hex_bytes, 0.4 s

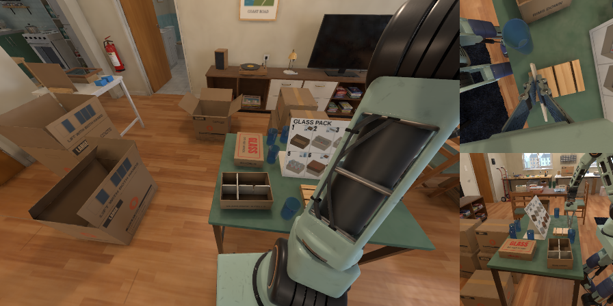R 356 566 277, -24 97 3, 11 0 99, 4. Base. Camera 667, 0 72 70, 100 0 0

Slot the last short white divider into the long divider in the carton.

91B87164078E7BCA85FFF800800800
